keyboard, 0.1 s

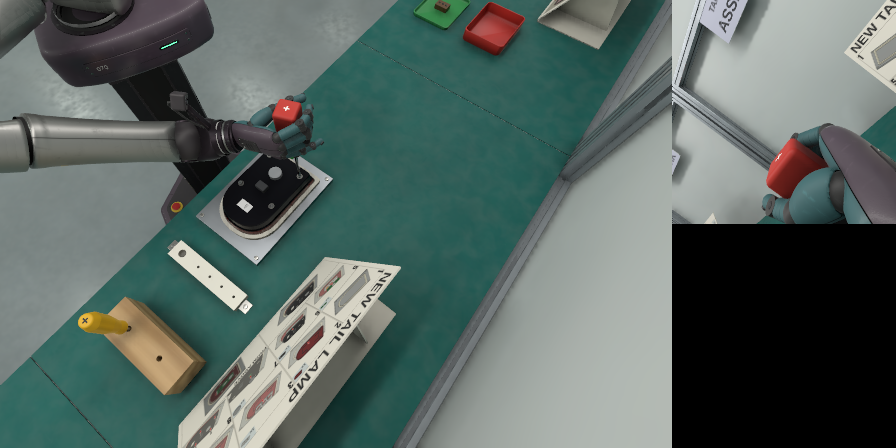R -57 503 435, 79 -12 60, 59 -12 -80, 11, tips 19 29 125, 24 63 120, 5 48 112, -13 47 110, -34 89 109. Base. Camera 753, 0 92 39, 100 0 0

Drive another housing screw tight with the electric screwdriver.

> x11
